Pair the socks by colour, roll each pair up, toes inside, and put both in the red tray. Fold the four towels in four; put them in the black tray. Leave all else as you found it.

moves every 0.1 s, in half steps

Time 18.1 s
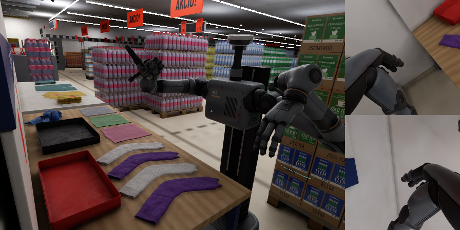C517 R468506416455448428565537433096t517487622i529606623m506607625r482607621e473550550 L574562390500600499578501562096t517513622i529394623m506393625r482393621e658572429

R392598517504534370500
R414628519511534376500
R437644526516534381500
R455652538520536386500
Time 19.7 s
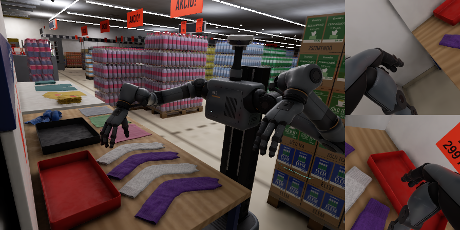C517 R443593454500600500457500410096t517487622i529606623m506607625r482607621e475570560 L574562390500600499578501562096t517513622i529394623m506393625r482393621e658572429

hold
R500498500
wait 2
R500508500t500501500r500498500 L463516511500502500500t500499500r500502500
R500518500t500507502i500496501m500498500r500496500 L427534520500506500500t500493502i500504501m500502500r500504500
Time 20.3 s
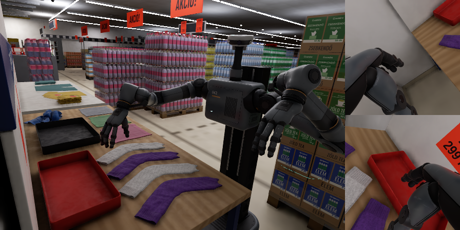C517 R443593453500600500457500409096t517487622i529606623m506607625r482606621e475571560 L571563391500600500579501562096t517513622i529394623m506393625r482393621e658571428

R498524502t500502501i500498501r500498500 L413540525500508500500t500498501i500502501r500502500
R498524502t500507502i500498501m500498500r500496500 L415540527500506500500t500493502i500502501m500502500r500504500
R502522502t500511502i500496501m500497500 L418538530500506502500t500489502i500504501m500503500
R502520500t500504500i499495500m500495500r500495500 L424538533500508502500t500496500i499505500m500505500r500505500
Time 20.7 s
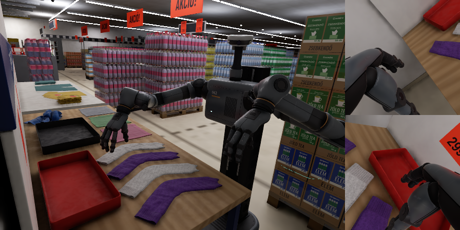C517 R443598454500600500457500410092t517494624i529602625m506605625r482602621e475573561 L552572397501600500582500558093t517506624i529398625m506395625r482398621e653564423

R502518500i500496500m500495500 L427538536500508502500i500504500m500505500
R500520500t500497500i500501500m500499500r500496500 L426536540500508502500t500503500i500499500m500501500r500504500
R500520502t500513503i500494502m500496501 L430534543500508502500t500487503i500506502m500504501
R500520502t499500500i500496500m500495500r500496500 L434536544502506502500t499500500i500504500m500505500r500504500
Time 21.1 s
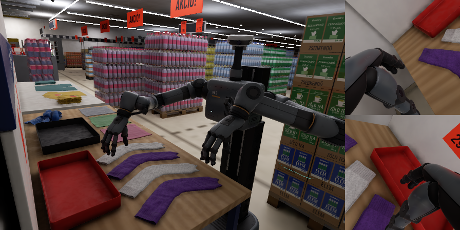C517 R443602454500600500457500409086t517498625i528599626m506601625r483597621e476575561 L537580405501600499585500553086t517502625i528401626m506399625r483402621e644561418

R500518500t500498499i500498499 L439536547502506502500t500502499i500502499
R500516500t500494498i500501498m500496500r500496500 L443534549500508502500t500505498i500499498m500504500r500504500
R502516502t500499499i500501499m500496500 L446532554500508502500t500500499i500499499m500504500
R502516502t500502500i500497500m500495500r500496500 L449532557500508500500i500503500m500505500r500504500
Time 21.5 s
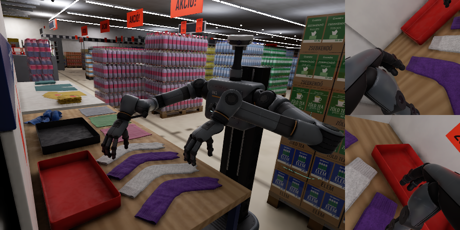C517 R443606454500600500457500409081t517497624i528595625m506594625r483593621e476576562 L524587416500600500588500548080t517502624i528405625m506406625r483407621e632567415

R500516500t500503500i500496500 L454532562500508500500t500497500i500504500
R500514500t500503500m500496500r500497500 L458530567500508502500t500497500m500504500r500503500
R502512500i500497500m500498500 L460530575500508502500t500497500i500503500m500502500r500502500
R502512502t500503500i500496500m500497500r500497500 L464530584500510500500t500497500i500504500m500503500r500503500
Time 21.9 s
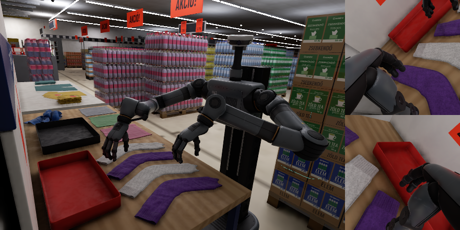C517 R443609454500600500457500409073t517501624i528591625m506590625r484590621e477578562 L515594431500600499590500543072t517498624i528409625m506410625r484410621e620574415

R500514502 L466528593502510500500t500497500
R500514502t500502500i500496500m500497500r500496500 L468528597500510500500i500504500m500503500r500504500
R502512500t500502500i500497500 L472528598500510500500t500497500i500503500
R502512500i500496500m500496500r500497500 L475528601500510500500i500504500m500503500r500503500
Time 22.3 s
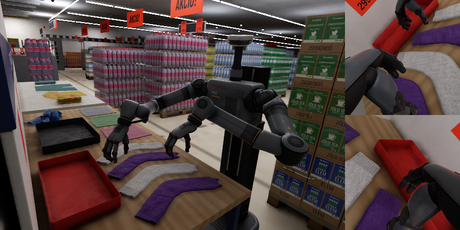C517 R443612454500600500457500409067t517503624i527587625m506587625r484586621e477579562 L508601451500600500593500536066t517495624i527413625m506413625r484414621e607581418

R500510500t500502500m500497500 L479528602500510500500t500497500r500502500
R500510502t500502500i500497500m500496500r500497500 L479526600502510502500t500497500i500503500m500504500r500503500e442520525
R500510502i500498500m500498500 L482528596502510500500i500502500
R502512500t500505500i500497500m500497500r500496500 L485526593500510500500t500497500i500503500m500504500r500503500
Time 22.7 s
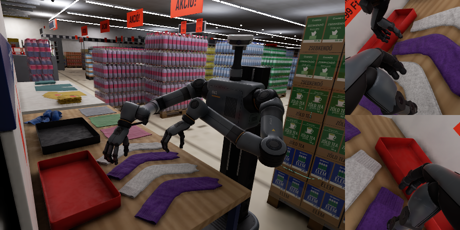C517 R443615454500600500457500409061t517505624i527583625m506583625r484583621e478580563 L503607473500600500596500529059t517492624i527417625m506417625r484417621e593586423

R502512500t500502500 L488526585500508500500t500497500
R500512500t500505500i500496500m500497500r500497500 L490526578502506500500t500497500i500504500m500503500r500503500
R500510500t500502500r500498500 L493526566502506500500t500497500r500503500
R500512500t500505500i500496500m500497500r500497500 L495524556500506500500t500496500i500504500m500503500r500504500
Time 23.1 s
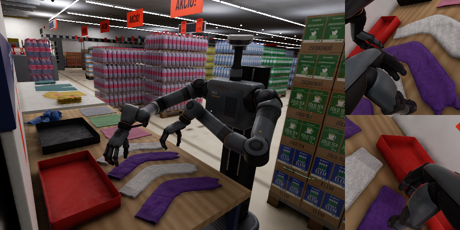C517 R443617454500600500458500409054t517510624i527580625m506580625r484580621e478581563 L501613490500600500597500524053t517489624i527420625m506420625r484420621e583590431

R500512500t500503500 L497524544
R500514502m500498500 L499524533500502500500t500496500
R502514500t500503500 L500524520t500493499i500505499m500502499
R502514500t500506499i500496499m500498499 L501524513t500499500i500500499m500501500e502504502
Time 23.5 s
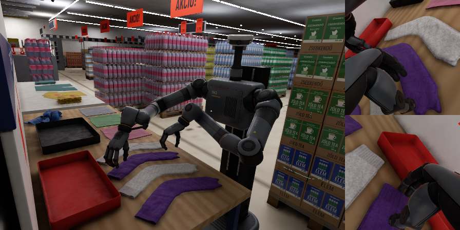C517 R443620454500600500457500409048t517513624i526577625m506578625r485578621e479582563 L500618498501600499597500522045t517484624i526423625m506422625r485422621e580593435

R500514500t500512498i499493499m500496499 L502522509t500499500i500499500e504504499
R500514500t500500499i500501500m500499500 L503522507e504506501
R500516500t500498500m500501500 L501522506
R500514500 L501520504
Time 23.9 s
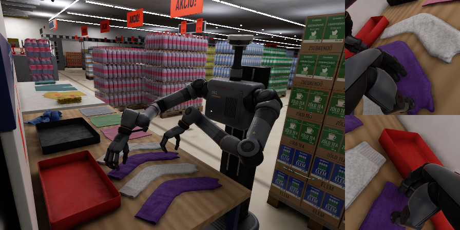C517 R443624454500600500458500409042t517517623i526576625m506576624r485578621e479583563 L500623500500600500597500522044t517484624i526422625m506423625r485422621e580594435

R502508500 L502512502
L500504500
R500500500
hold
hold
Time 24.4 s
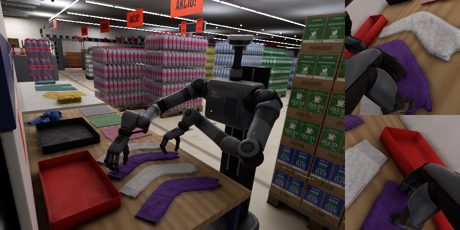C517 R443625454500600500458500409045t517516623i526577625m506577624r485578621e480584563 L500625500500600500597500522044t517484624i526422625m506423625r485422621e581594435

R500504500 L500504500
R500508500 L500508500
R500510500 L500510500
R500510500 L500510500
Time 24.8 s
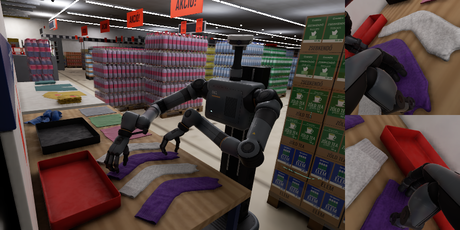C517 R443626454500600500458500409045t517516623i526577625m506577624r485578621e480584563 L500626500500600500597500522044t517484624i526422625m506423625r485422621e581595436

R500510500 L502512500
R500510500 L502510500
L500506500
hold
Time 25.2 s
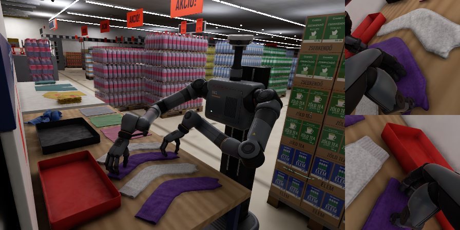C517 R443628454500600500457500409045t517516623i526577625m506577624r485578621e480585563 L500628500500600500597500522044t517484624i526422625m506423625r485422621e582595436

hold
hold
R502502500 L500502500
R500504500 L500504500
R500506500 L500504500
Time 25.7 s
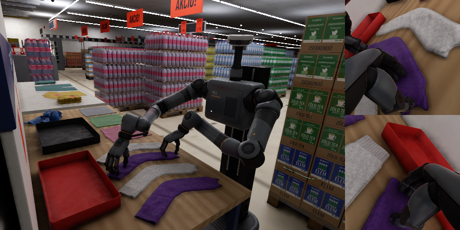C517 R443629454500600500457500410045t517516623i526577625m506577624r485578621e481585563 L500629500500600500597500522044t517484624i526422625m506423625r485422621e582596436

R500506500 L500504500
hold
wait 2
R502502500 L502502500
R500504500 L500504500
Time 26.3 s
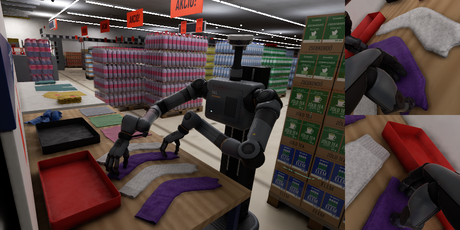C517 R443630454500600500457500409045t517516623i526577625m506577624r485578621e481586563 L500630500500600500597500522044t517484624i526422625m506423625r485422621e582596436

R500504500 L500506500
R500504500
hold
L500502500m500499500
hold
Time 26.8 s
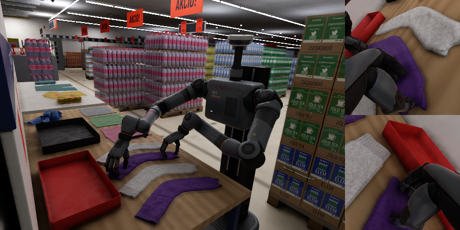C517 R443630454500600500458500409045t517516623i526577625m506577624r485578621e481586563 L500630500500600500597500522044t517484624i526422625m506423625r485422621e582596436

hold
R500504500 L500504500
R500506500 L500506500
hold
Rm500501501
Rt499500500
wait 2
Rt500503500i500498500m500498500r500497500 Lt500498500i500502500m500501500r500502500
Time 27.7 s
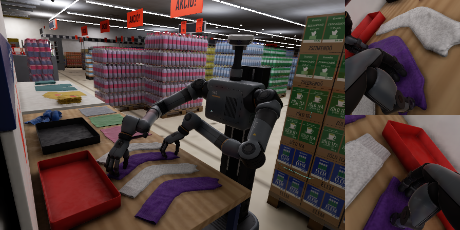C517 R443631454499600499457499410045t517516623i526577625m506577625r485578621e481586563 L500631500500600500597500522044t517484624i526423625m506423624r485422621e582596436

R500506500502500498500t501508500i500496500r501493500 Lt500493499i500504500r501506500
Rt501516498i499491499m500496499 Lt501487498i499507499m500503499
Rt502520496i499488498m500494499r500495500 Lt501483496i499510498m500505499r500505500
Rt501517496i499489498m500493499r500496500 Lt501485497i499510498m500506499r500504500
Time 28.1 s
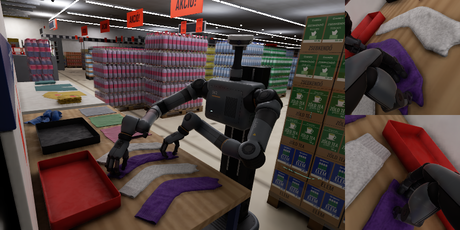C517 R443631454500600500457500410021t518532621i525568624m506572624r485571621e481586562 L500631500500600500597500522025t518470621i526430624m506427623r485428621e582596436

R500504502t500508498i500494499r500495500 Lt500490498i499508499m500505500r500504500
Rt500500501m500496500r500495500 L502502500m500504500r500504500
Rt499495502i500500501r500495500 Lt500498500i500503500m500504500r500504500
Rt499494502i500501501m500499501r500496500 Lt500502501i500501500r500504500
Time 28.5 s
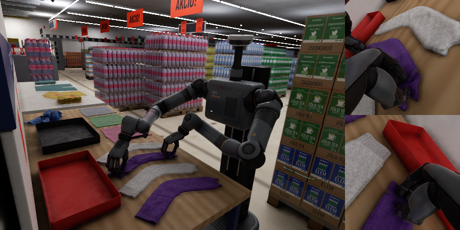C517 R444631454500600500457500409015t518534621i525564623m506567623r486565621e481586562 L500631500500600500597500522013t518463620i525435623m506432623r486433621e582596436

R500502500 Lt500504502i500500501m500502501r500504500
Rt500496501i500502501r500499500 Lt499505502
Rt500496502m500499501r500503500 Lt500502501i500501501r500502500
Rt500500501i500501500m500500501r500499500 Lt500495499i500504500m500503500r500502500
Rt500506499i500498500m500499500 Lt500496500i500503500r500503500
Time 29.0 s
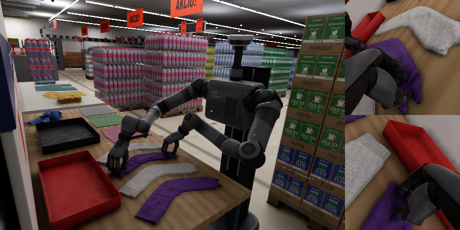C517 R444631454500600500457500409020t517530623i525565624m506567624r486565621e481586562 L500631500500600500597500522015t518466622i525436624m506434624r486437621e582596436

Rt501509498i500496499m500498499r500496500 Lt500499500i500501500m500502500
Rt501509498i500495499 Lt500500501i500501500m500502500r500503500
Rt501511496i499493498m500496499
Rt501513496i499492498m500495499r500499500 Lt500499500i500502500r500502500
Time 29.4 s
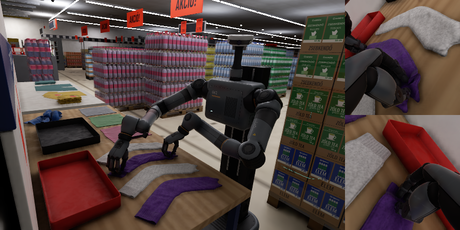C517 R444631454500600500457500410007t518539621i525560623m506564623r486561621e481586562 L500631500500600500597500522010t517464622i525438624m506437624r486440621e582596436

Rt502519492i499489496m500493498r500499500 Lt501492497i500505498m500504499r500502500
Rt502519491i499488496m500493498r500498500 Lt501486495i499509498m500505499
R500500500t503522489i499485494m500493498r500497500 L500502500t502479491i499513496m500507498
Rt504521488i499483493m500494498 Lt503478489i499514494m500507497r500501500
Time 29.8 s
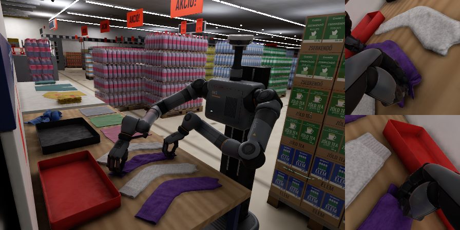C517 R444631454500600500457500410000t517548618i524558623m506558622r486559621e481586562 L500631500500600500597500522000t517456620i525442623m506441623r486442621e582596436

Rt504521489i499482493m500493498r500497500 Lt504475486i499518492m500508497r500502500
Rm500492497r500497500 Lm500508497
Rt505518490i499484493 Li499516493r500502500
Rt505519489i499482492m500491497r500497500 Lt504482490i499517493m500509497r500502500
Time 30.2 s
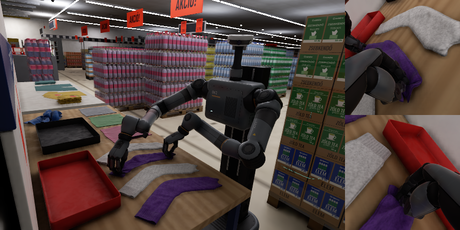C517 R444631454500600500457500410000t517552617i524555623m506557623r487556621e481586562 L500631500500600500597500522000t517448617i524444623m506443623r487444621e582596436

Lt505481489i499518492m500509496
Rt505520488 Lm500510496r500502500
Ri498481491m500491496r500499500 Lt505480488i498519491
Rr500499500
Rt505521488m500490496 Lr500501500
Lm500510495
Rt505521487r500499500
Rt505522487i498480491
R500500500r500499500 L500500500
R500492500m500490495 L498490498
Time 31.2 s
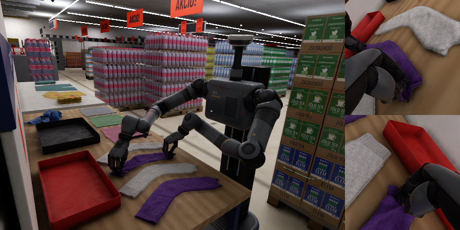C517 R444630455500600500457500410000t516552618i524555624m506557624r487552621e481586562 L500630500500600500597500522000t517448617i524444623m506443624r487447621e582596436

R502482500i498479490m500489495r500499500 L498480498
R502474502t506523486e493486507 L498474500
R504472503 L498472500
R504470503r500499500 L496472499
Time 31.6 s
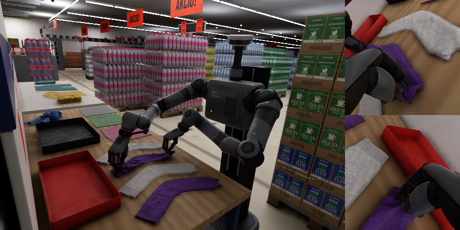C517 R444625455500600500457500410000t516552618i524555624m506557624r487552621e480584563 L500625500500600500597500522000t517448617i524445623m506443624r487447621e581595436

R504470501 L496472497e491486494
R506470499 L499470494
R509466498 L502466490
R514460491 L505460485
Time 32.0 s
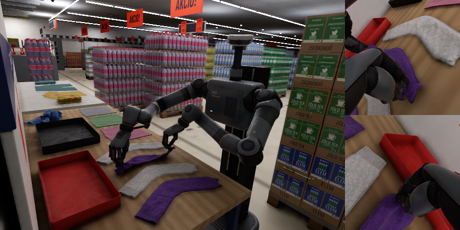C517 R446618455500600500457500410000t516552618i524555624m506557624r487551621e479582564 L500618498500600500597500522000t517448617i524445623m506443624r487447621e580592434

R519458486 L509460477
R524460483 L512460472
R525462479 L514460470
R526464475 L515464468500500500500
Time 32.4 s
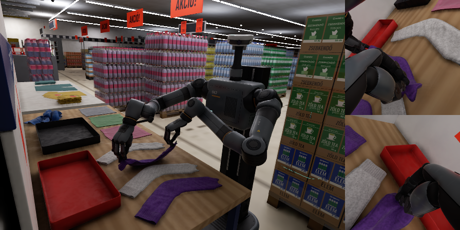C517 R451609450500600500457500410000t516552618i524555624m506557624r487551621e478579561 L503609492500600500598500522000t517448617i524445623m506443624r487447621e582590431

R528468473 L517470467
R528476473 L519478467
R526486475 L519484467
R526492473 L519492469e531490478
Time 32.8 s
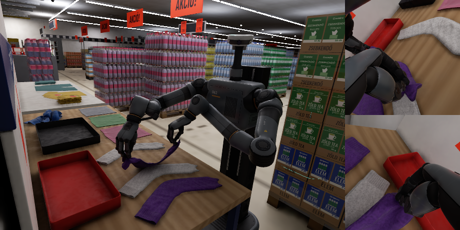C517 R457605445500600500457500410000t516552618i524555624m506557624r487551621e478577555 L507605485500600500598500522000t517448617i524445623m506443624r487447621e588588427

R526498473 L521498470
R526500471 L521500468
R527500469 L521500466
R529500467 L526500464
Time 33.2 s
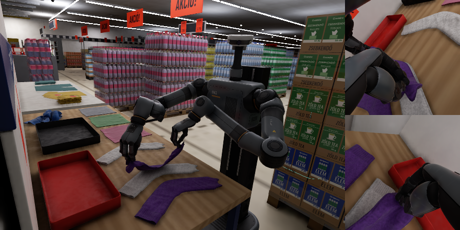C517 R463605438500600501457501410000t516552618i524555624m506557624r487551621e480577549 L511605477500600500598500522000t517448617i524445623m506443624r487447621e596587423

R531500468 L526500463
R532498466 L526500463e551514498
R532500462 L528498463500502500500e550578543
R533500460 L530498463e541630596
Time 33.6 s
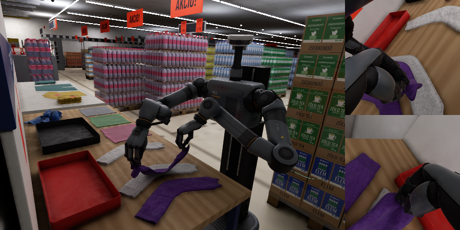C517 R470605430500600501457501410000t516552618i524555624m506557624r487551621e482577542 L518604469500600500598500521000t517448617i524445623m506443624r487447621e607593425

R530498463 L528502461e531628619
R517500479 L520504473e514574580
R506500493 L508502491498498498500e502524529
hold
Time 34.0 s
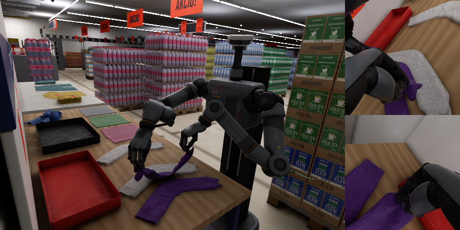C517 R473605426500600501457501410000t516552618i524555624m506557624r487551621e484576537 L521605464500600500598500522000t517448617i524445623m506443624r487447621e612611441

hold
hold
L500500500
hold
R508504489 L506502489e508524532
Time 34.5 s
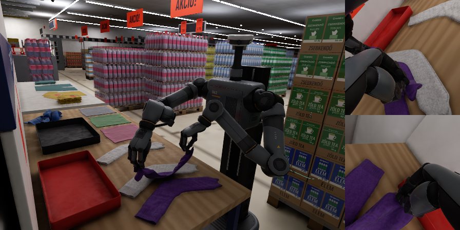C517 R473605426500600500457500410000t516552618i524555624m506557624r487551621e484576537 L521605464500600500598500522000t517448617i524445623m506443624r487447621e611610441

R523510468 L523508470500500502500e517556587
R536514454 L536516456e521562617
R539516451 L539518451e516548611
R534518454 L536520454e510530590
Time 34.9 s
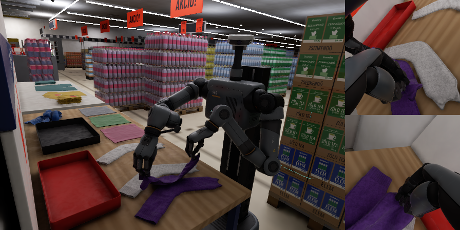C517 R480608416500600501458501409000t516552618i524555624m506557624r487551621e489576529 L528608455499600500598501522000t517448617i524445623m506443624r487447621e615622463

R529520459 L531522459e510518569
R528522465 L528522465e515508548
R525522470 L525522468e519504528
R522524474 L522524472e529500510
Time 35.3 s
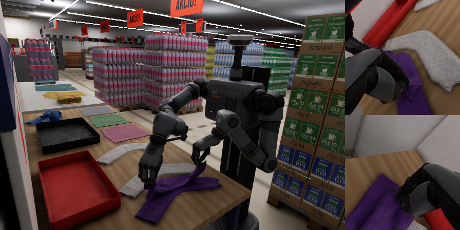C517 R486613409500600501458501409000t516552618i524555624m506557624r487551621e495575522 L534613447499600500598501522000t517448617i524445623m506443624r487447621e619625474

R519528475 L520528473e535498501
R517530477 L519530475e536496505
R515532479 L519532479
R513530484 L513532484
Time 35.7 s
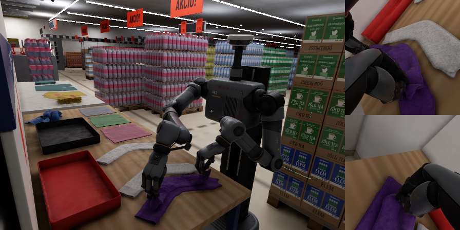C517 R490620404500600501458501409000t516552618i524555624m506557624r487551621e500576517 L538620442500600500598500522000t517448617i524445623m506443624r487447621e626624476

R510528490 L511530488
R506526493 L506524493
R500522498 L502520498
R500518500 L502518500
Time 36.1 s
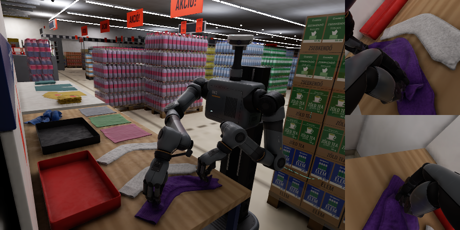C517 R491625402500600501457501410000t516552618i524555624m506557624r487551621e503577515 L539625441500600500598501522000t517448617i524445623m506443624r487447621e630624478

R500516500 L502516502
R498514500 L502514502
R498512500 L502512502
R498508500
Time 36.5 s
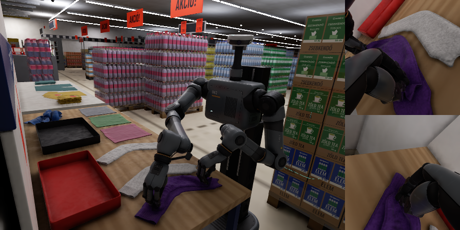C517 R490628402500600501458501409000t516552618i524555624m506557624r487551621e504578515 L539628441500600500598500522000t517448617i524445623m506443624r487447621e632623480

L500502500
hold
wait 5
R497500493 L506500501
R494500489 L512502502
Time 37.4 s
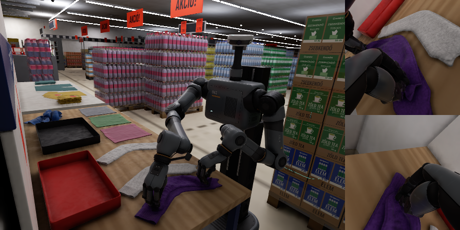C517 R490628402500600500458501409000t516552618i524555624m506557624r487551621e505578514 L540628441500600500598501522000t517448617i524445623m506443624r487447621e633623480

R495500487 L516502503
R495500487 L516500503t505480489
R496500491t504515492i499484493m500492497r500502500 L510500502t503488494i499514494m500508497r500499500
R497500495t502497501i500495498m500498499r500505500 L506502501t501505503i500503499m500501500r500495500
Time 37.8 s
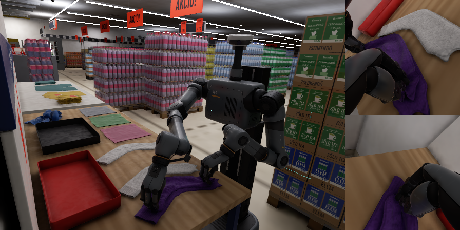C517 R489628399500600501458501409000t516552618i524555624m506556624r487551621e508576511 L543628442499600499598501522000t517448617i524444623m506443624r487447621e636623482

R496500497t501483505i500505500m500504501r499508500 L504500501t500518506i500496501m500497501r499492500
R499500496t501483505i500503500m500503501 L504500503t500519506r499494500
Rt501479505i501508501m500508501r499509500e498492498 L504500503t501521505i501493501m500493501r499493500
R499500496t500492501i500503500m500502500r500503500 L504500501t500508501i500497500m500498500r500498500
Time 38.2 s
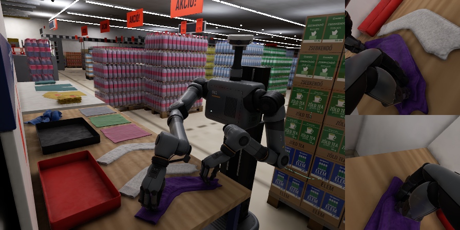C517 R489629398500600500458501409008t517535623i525559624m506560625r486560621e509574510 L544629442499600500598501522010t517466623i525440625m506440625r486439621e637623482

Rt500492500i501507500m500507500r499507500 L504500501t500507500i501494500m500494500r499494500
R498500498t500499500i500501500m500501500r500501500e498490498 L504500501t500501500i500499500m500499500r500499500
R498500498t500494500i501507500m500506500r499506500e495486497 L504500501t500506500i501493500m500493500r499494500
R498500498t500498500i500502500m500502500r500502500e498488498 L504500501t500502500i500498500m500498500r500498500e494502509
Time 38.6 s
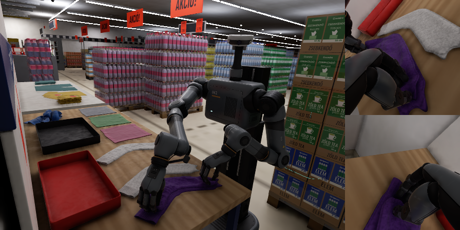C517 R488629397500600500458500409019t517529624i525564625m506564625r486564621e508572509 L544629442499600499598501522020t517472624i525435625m506435625r486435621e637623483

R498500498t500493500i501508500m500507500r499508500e501492496 Lt500507500i501493500m500493500r499493500e488504520
R497498495t500498500i500502500m500502500r500502500e503490496 L504500503t500502500i500498500m500498500r500498500e485502525
R499500496t500493500i501506500m500506500r499506500e503492495 Lt500507500i501493500m500493500r499493500e482504527
Rt500498500i500501500m500501500r500501500e503492496 L504500501t500501500i500499500m500499500r500499500e480504527
